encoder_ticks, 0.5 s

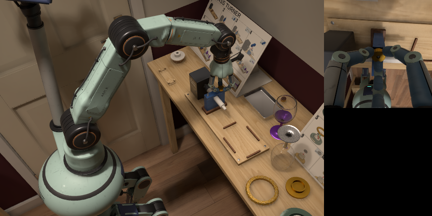R joints 1 24 84 0 62 115, 526 -6 122, -1 0 -100, -44 -90 0, 18, tips 0 -16 146, 15 8 146, -14 9 146. Torso joints 178. Base. Camera 30 -799 1101, 19 63 -75, 90 -42 -13
2056,2323,3004,2051,2748,3357,18,0,-16,146,15,8,146,-14,9,146,178,0,0,2048

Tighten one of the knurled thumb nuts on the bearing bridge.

2056,2323,3004,2052,2747,3484,3,0,5,133,-14,-4,126,14,-8,126,178,0,0,2048
